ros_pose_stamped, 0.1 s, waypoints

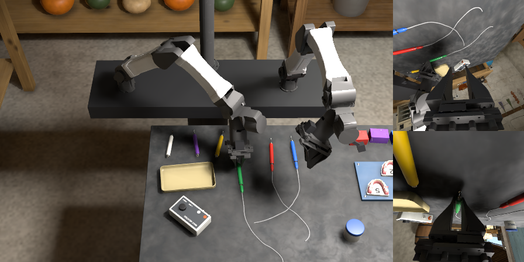R 383 106 14, 55 5 -84, -6 100 2, 16. L 504 308 197, 26 -56 -79, 96 6 27, 29. Camera 1420 18 1496, -62 -3 -78, -2 100 -2
right_pose: {position: {x: 0.3830, y: 0.1065, z: 0.0137}, orientation: {x: -0.027, y: 0.958, z: 0.016, w: 0.285}}
right_gripper: {position: 0.0156}
left_pose: {position: {x: 0.5038, y: 0.3084, z: 0.1972}, orientation: {x: 0.677, y: 0.661, z: -0.108, w: 0.305}}
left_gripper: {position: 0.0291}

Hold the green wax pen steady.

right_pose: {position: {x: 0.3832, y: 0.1053, z: 0.0137}, orientation: {x: -0.027, y: 0.958, z: 0.014, w: 0.285}}
right_gripper: {position: 0.0027}
left_pose: {position: {x: 0.5034, y: 0.3088, z: 0.1972}, orientation: {x: 0.674, y: 0.664, z: -0.108, w: 0.305}}
